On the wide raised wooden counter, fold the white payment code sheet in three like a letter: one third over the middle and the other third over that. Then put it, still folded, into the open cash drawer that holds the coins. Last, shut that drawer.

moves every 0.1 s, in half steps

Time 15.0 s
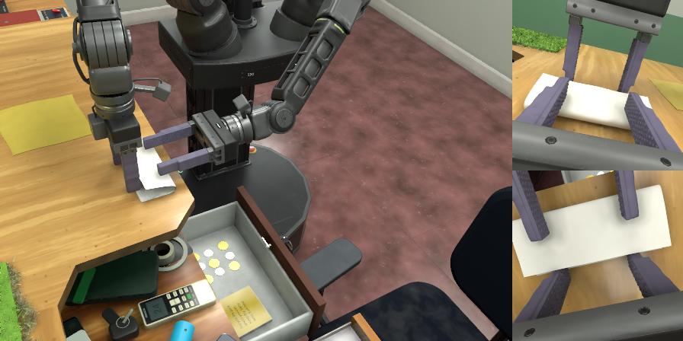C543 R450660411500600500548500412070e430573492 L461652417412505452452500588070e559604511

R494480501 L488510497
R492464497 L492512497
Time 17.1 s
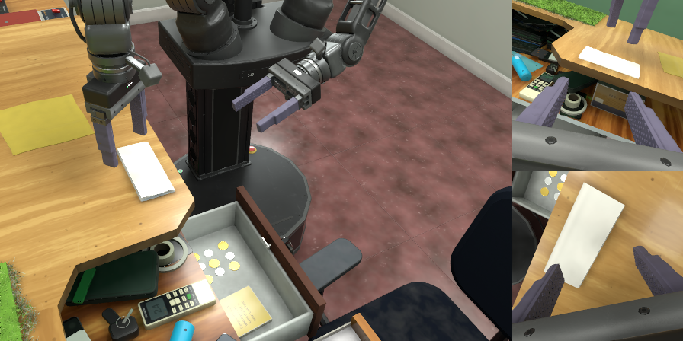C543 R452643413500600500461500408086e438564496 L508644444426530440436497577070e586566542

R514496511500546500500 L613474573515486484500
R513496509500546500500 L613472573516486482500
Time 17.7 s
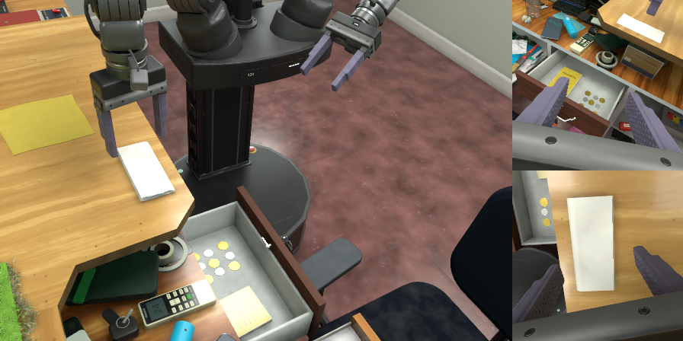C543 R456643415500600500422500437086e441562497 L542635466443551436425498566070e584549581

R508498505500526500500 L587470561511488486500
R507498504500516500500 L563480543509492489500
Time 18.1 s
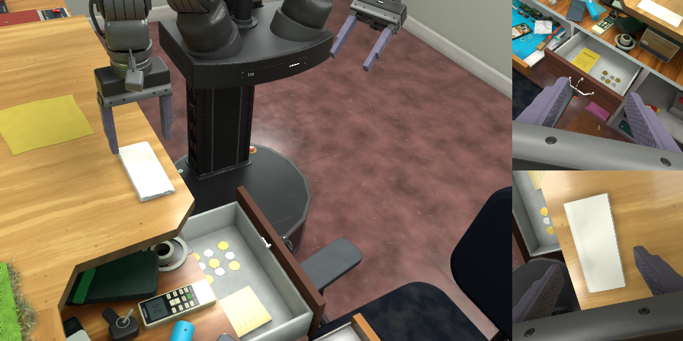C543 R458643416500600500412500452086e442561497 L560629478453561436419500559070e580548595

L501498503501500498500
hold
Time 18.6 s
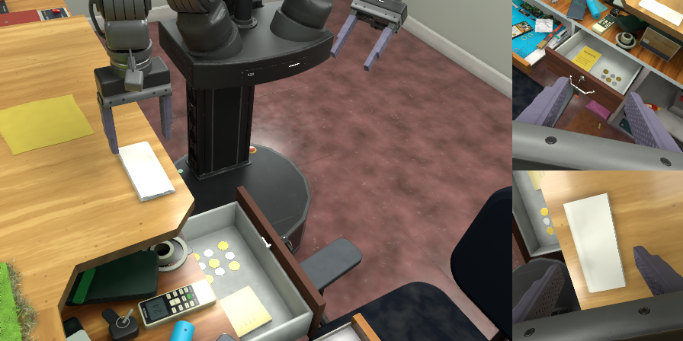C543 R458643416500600500412500452086e442561498 L560629478454562436419500559070e580548595

hold
L498500503
hold
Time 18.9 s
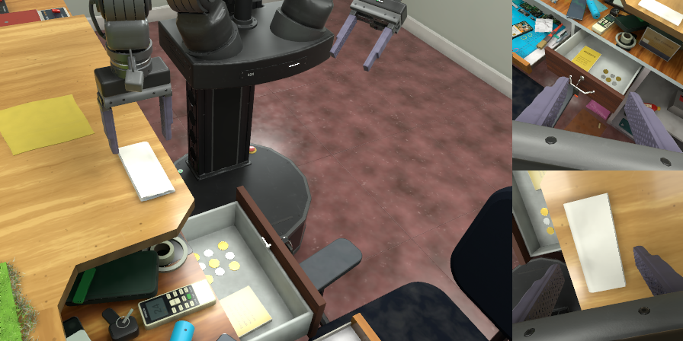C543 R458643416500600500412500452086e442561498 L559630478454562436419500559070e580548595

hold
hold
R501520503500500500495 L501498503
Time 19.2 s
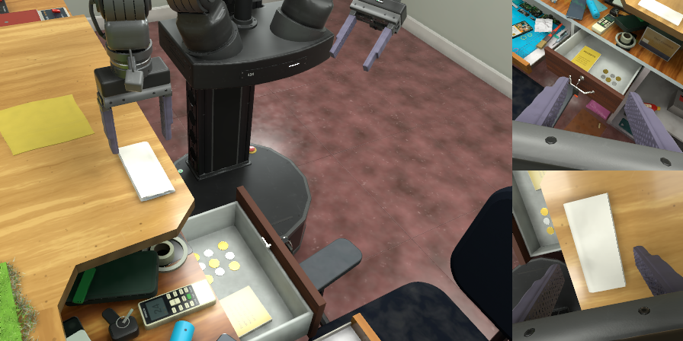C543 R458643416500600500412500452086e442561498 L559630478454562436419500559070e580548595

R499544502
R498552503
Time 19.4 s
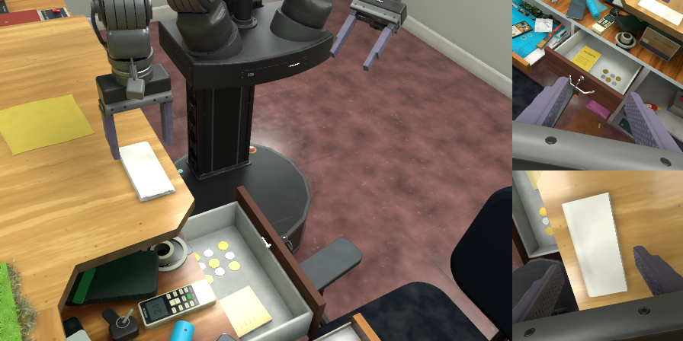C543 R458646416500600500412500452086e441562496 L559630478454562436419500559070e580548595

R498548503
R501540503
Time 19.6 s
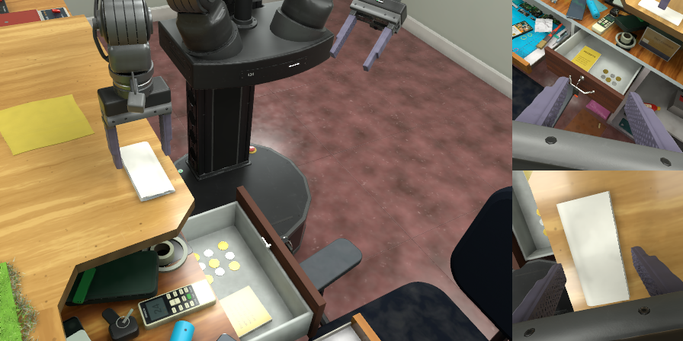C543 R458653416500600501412500452081e441563495 L559630478454562436419500559070e580548595

R501534503e490510493
R501524503
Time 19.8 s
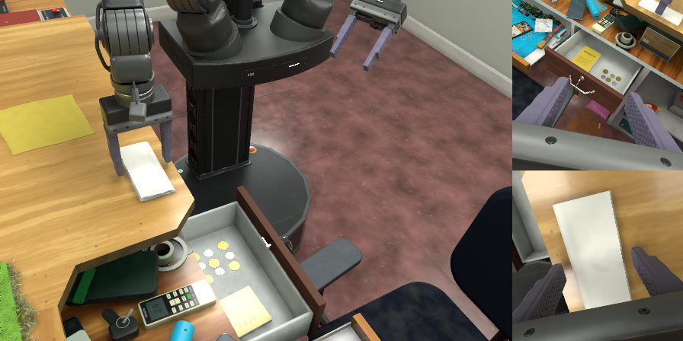C543 R458656416500600500412500452081e440564494 L559630478454562436419500559070e580548596

R501518503
hold
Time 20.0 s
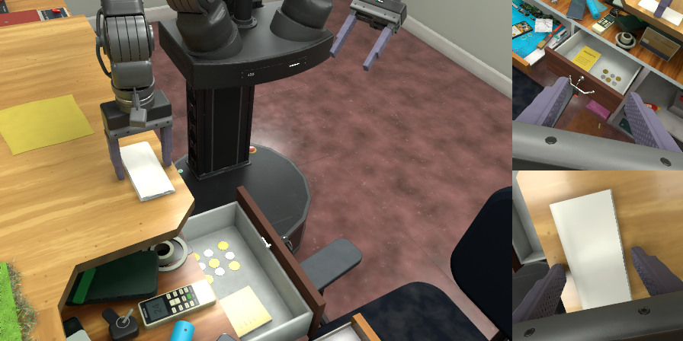C543 R458660416500600501412500452081e439565494 L559630478454562436419500559070e580548596

hold
R499498502498500499481
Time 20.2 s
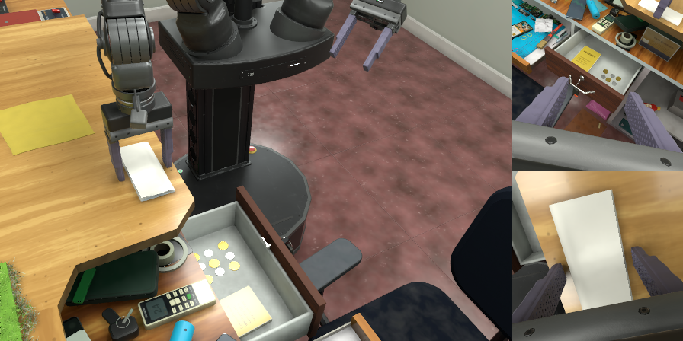C543 R458660416500600500412500452081e439565494 L559630478454562436419500559070e580548595

hold
hold
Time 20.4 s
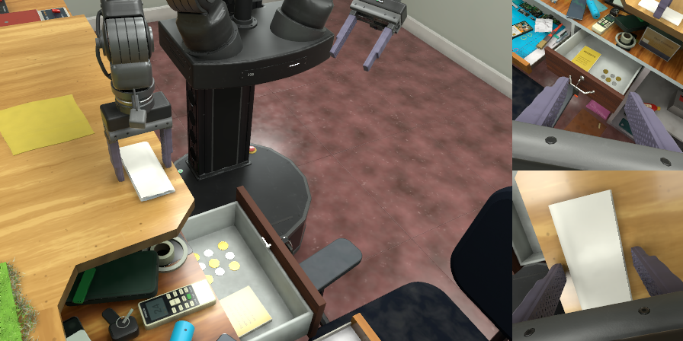C543 R458660416500600500412500452081e439565494 L559630478454562436419500559070e580548595

hold
hold
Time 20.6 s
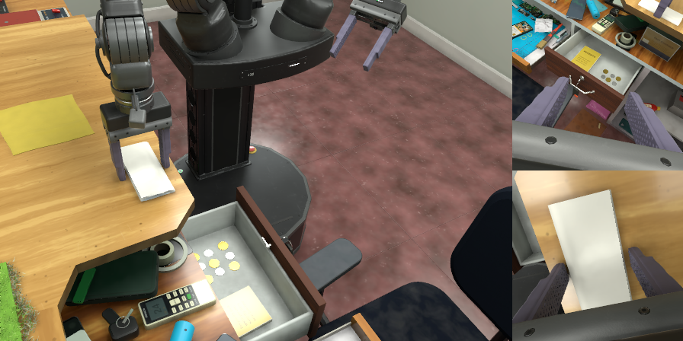C543 R458660416500600500412500452071e439565494 L559630478454562436419500559070e580548595

hold
hold
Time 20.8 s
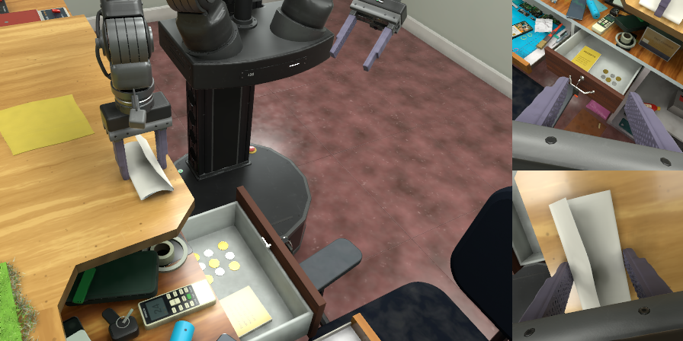C543 R458660416500600500412500452062e439565494 L559630478454562436419500559070e580548595

hold
R501496503
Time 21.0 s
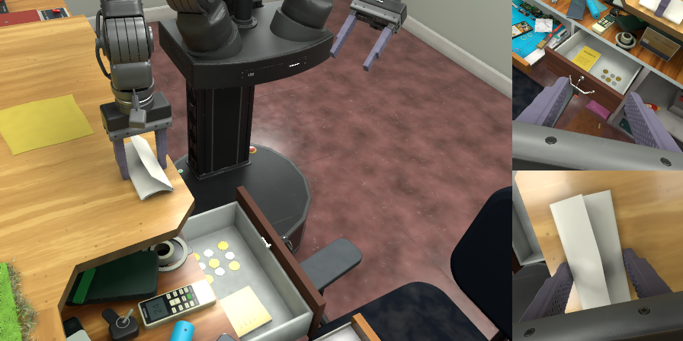C543 R458660416500600500412500452062e439565494 L559630478454562436419500559070e580548595

R502488504
R502480504
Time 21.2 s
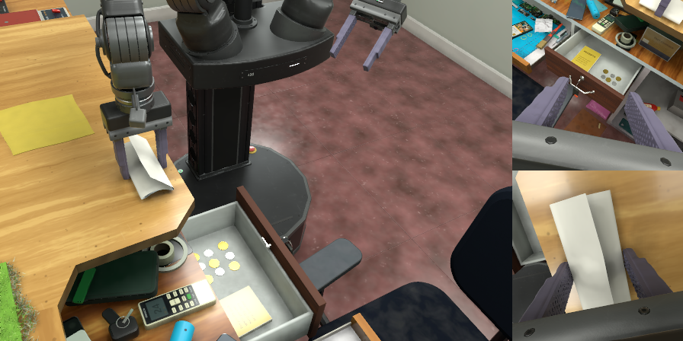C543 R458659416500600500412500452062e439565494 L559630478454562436419500559070e580548595

R506470506
R512464508
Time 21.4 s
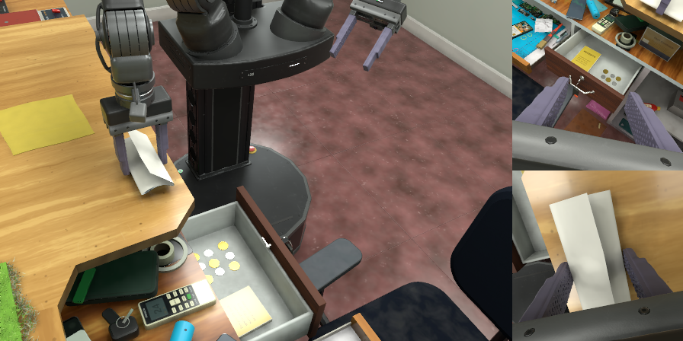C543 R458656416500600500412500452062e440563495 L559630478454562436419500559070e580548595

R515470510
R515482510
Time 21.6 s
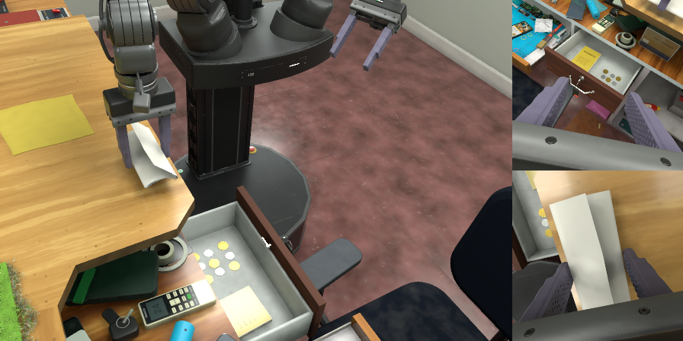C543 R460653417500600500412500452062e440562497 L559630478454562436419500559070e580548595

R507492507
R502496504
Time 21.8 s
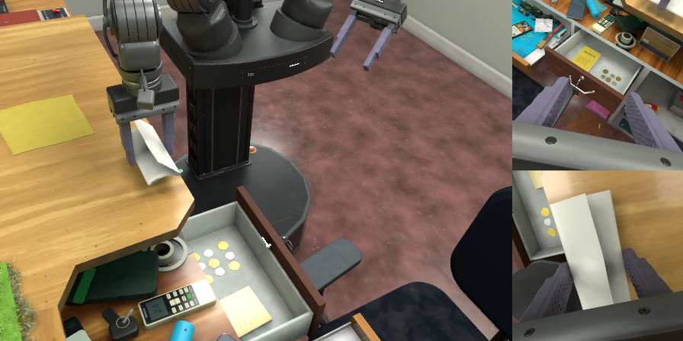C543 R461652417500600500412500452062e441562497 L559630478454562436419500559070e580548595

hold
hold
hold
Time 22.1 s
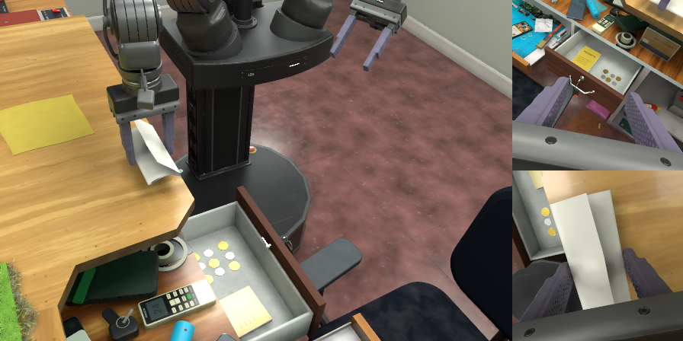C543 R461652418500600500412500452062e441562497 L559630478454562436419500559070e580548595

R521496511
R545494522
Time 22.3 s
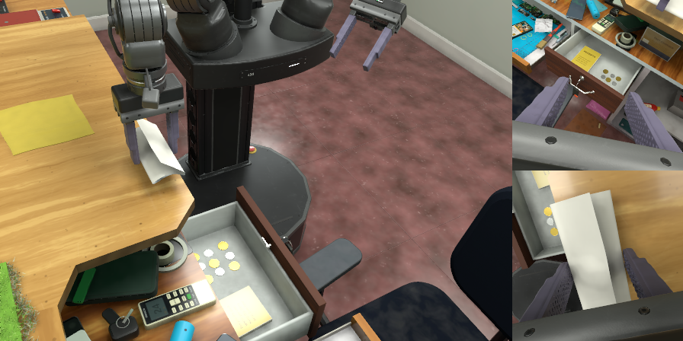C543 R463652418501600500412500452062e441561497 L559630478454562436419500559070e580548595

R571492529
R590494534
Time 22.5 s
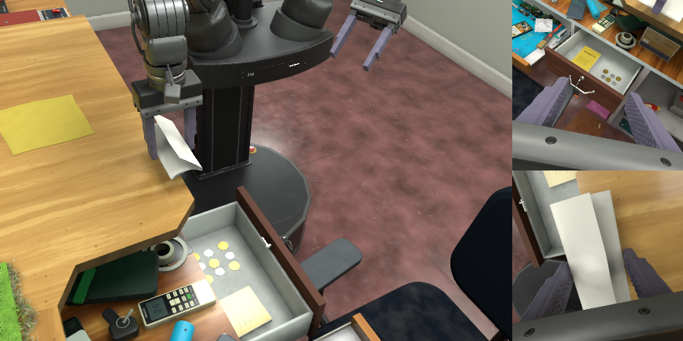C543 R473651422500600500412500452062e443560498 L559630478454562436419500559070e580548595

R598504532
R596520524
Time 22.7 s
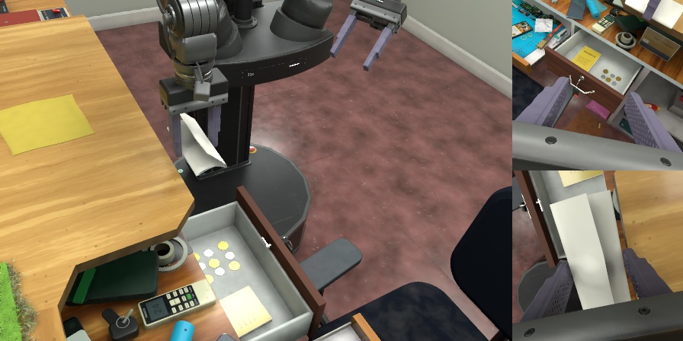C543 R484652425500600500412500452062e445559498 L559630478454562436419500559070e580548595

R577550509
R557576496500500500500e510538447
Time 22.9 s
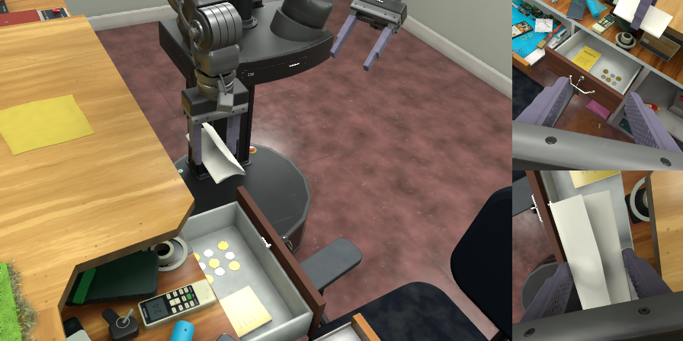C543 R492659425500600500412500452062e448562493 L560630478454562436419500559070e580548595

R534592491
R519598489
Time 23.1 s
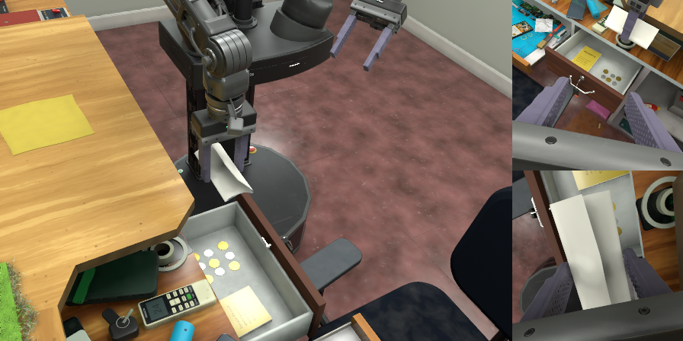C543 R495670424500600500412500452062e449567487 L559630478454562436419500559070e580548595

R511602490
R505602492
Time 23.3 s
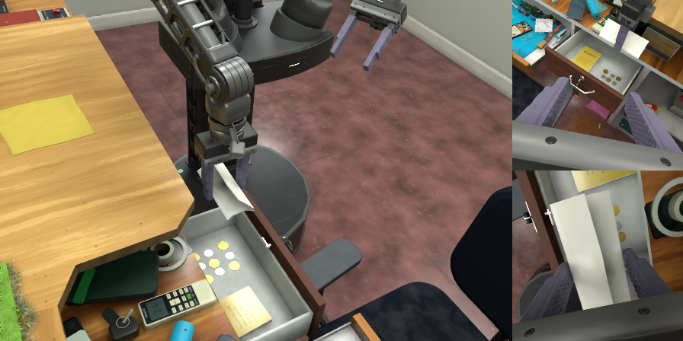C543 R496679423500600500412500452062e450572482 L559630478454562436419500559070e580548596

R504602493
R502602494e507556459
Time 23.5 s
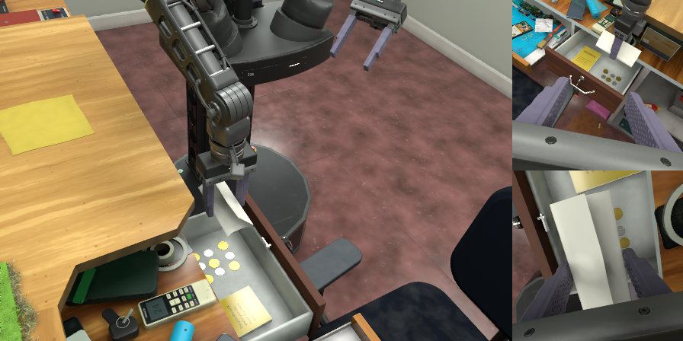C543 R497694422500600500412500452062e451577477 L559630478454562436419500559070e580548596

R500602496e506560461
R499602497
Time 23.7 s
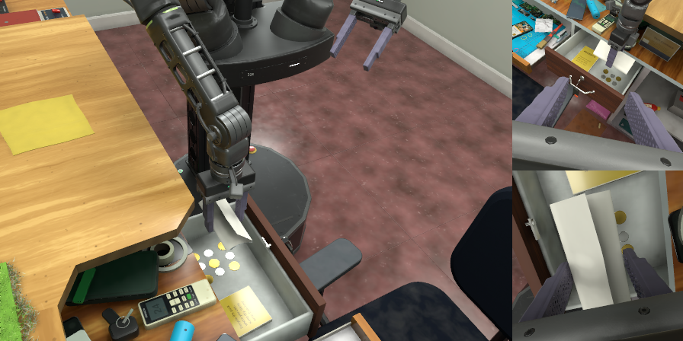C543 R497705421500600500412500452062e452584472 L559630478454562436419500559070e580548596

R500602500
R500600500
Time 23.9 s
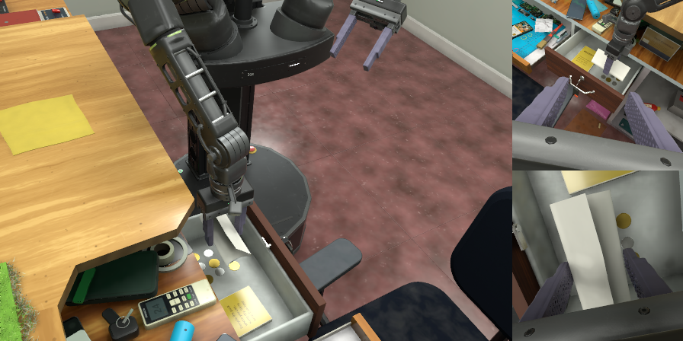C543 R497717421500600500412500452062e454591469 L559630478454562436419500559070e580548596

R502590501
R502578501
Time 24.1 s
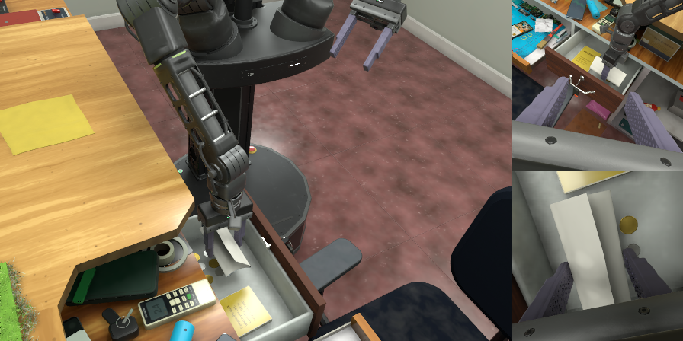C543 R498727421500600500412500452062e456598466 L559630478454562436419500559070e580548596

R499564502
R499552502e505544489
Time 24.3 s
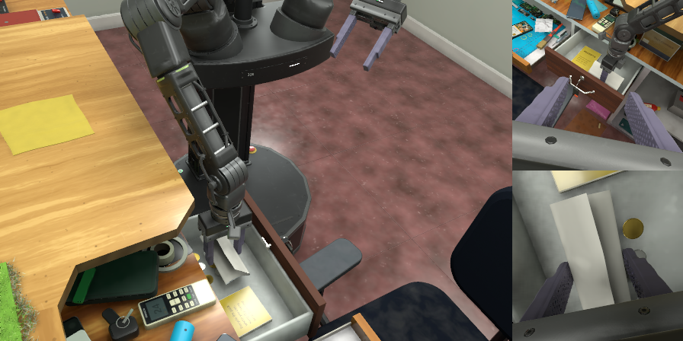C543 R497734421500600500412500452062e458603464 L559630478454562436419500559070e580548596

R499540502
R499526502500500500517
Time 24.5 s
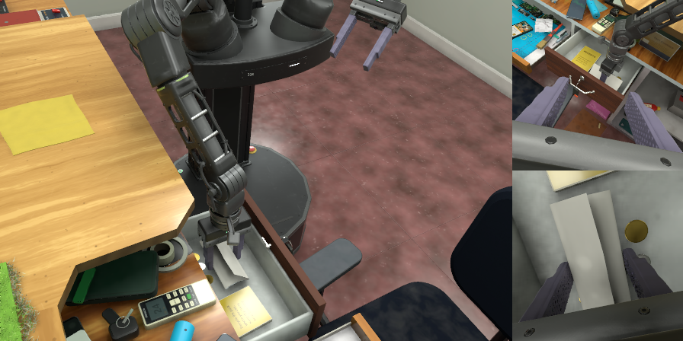C543 R497738421500600500412500452062e458608463 L559630478454562436419500559070e580548596

R500512500
hold
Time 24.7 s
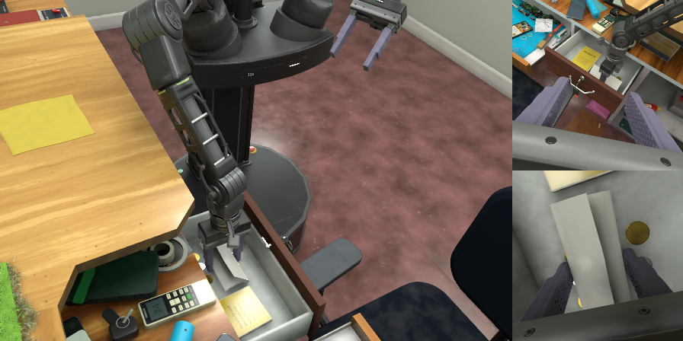C543 R497739421500600500412500452062e458609463 L559630478454562436419500559070e580548596

hold
hold
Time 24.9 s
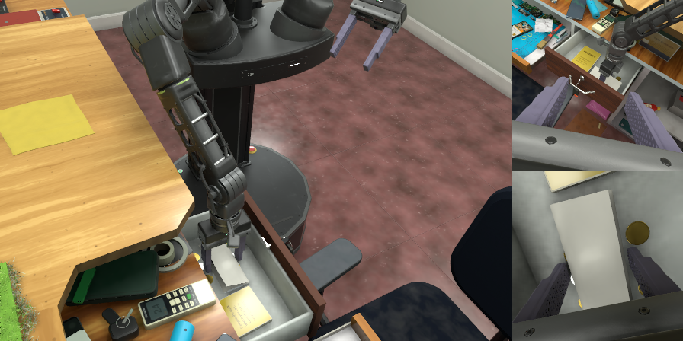C543 R497740421500600500412500452076e458609463 L559630478454562436419500559070e580548596

hold
hold
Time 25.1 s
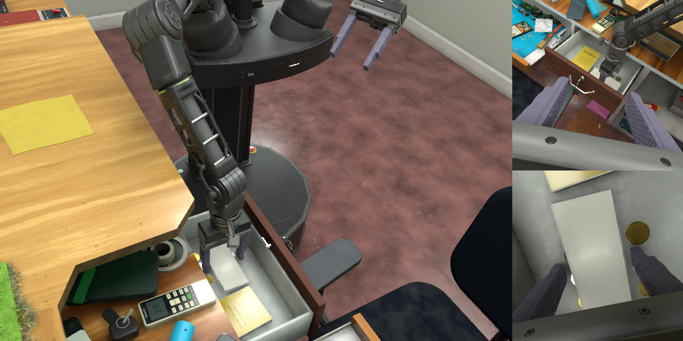C543 R497739421500600500412500452079e458609463 L559630478454562436419500559070e580548596

hold
R499496502
R499482502
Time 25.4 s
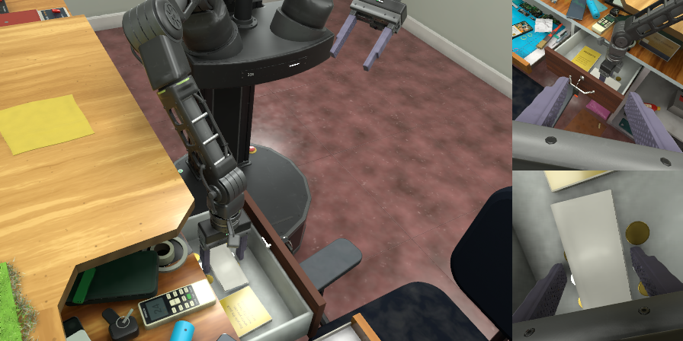C543 R497739421500600500412500452079e458609463 L559630478454562436419500559070e580548596

R501466503
R502448501
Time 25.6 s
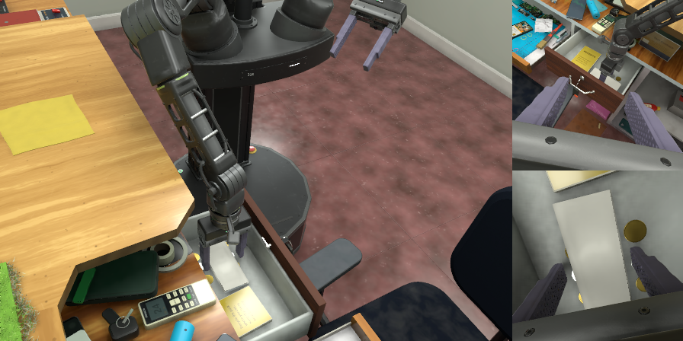C543 R497736421500600500412500452079e458606464 L559630478454562436419500559070e580548596

R501432503499500502460
R501414506496500507460
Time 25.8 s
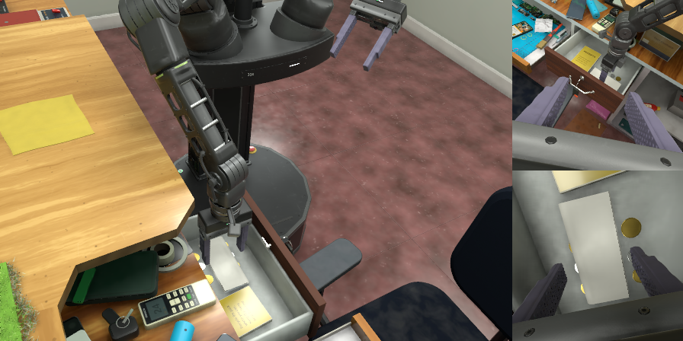C543 R497729421499600500412499452079e457600465 L559630478454562436419500559070e580548596

R505400510493500515460
R512396518490500520500e526422529
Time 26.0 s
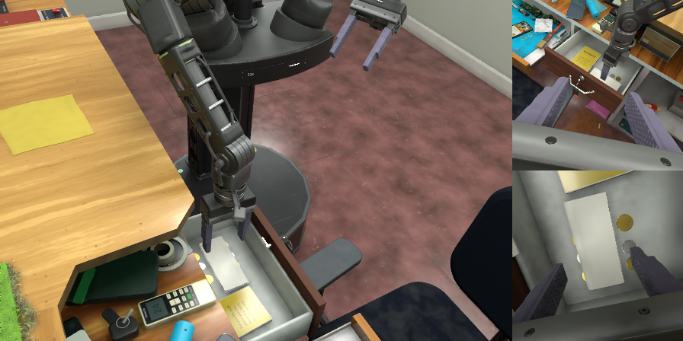C543 R498721422496600497412496452078e459591468 L559630478454562436419500559070e580548596

R519400526489500521460e533430531
R533412538489500524460e544440531
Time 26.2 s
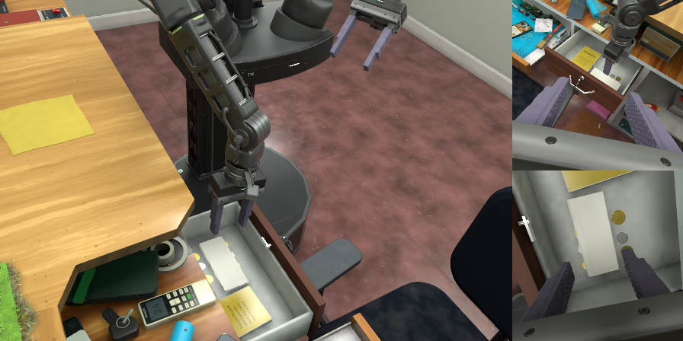C543 R499709424489599493413487453060e462582472 L559630478454562436419500559070e580548595

R546426546489500524460e555456526
R559446557488500523460e564472520
